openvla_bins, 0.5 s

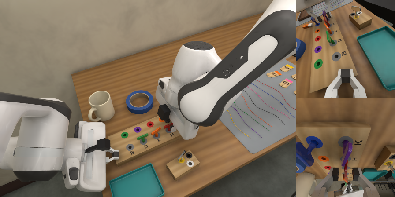R 74 84 627, -16 75 64, 41 64 -65, 27. L -105 178 587, 86 17 48, 12 85 -51, 0. Camera 579, -9 -69 -72

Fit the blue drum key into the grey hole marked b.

138 85 136 128 129 127 86 128 128 128 128 128 128 0
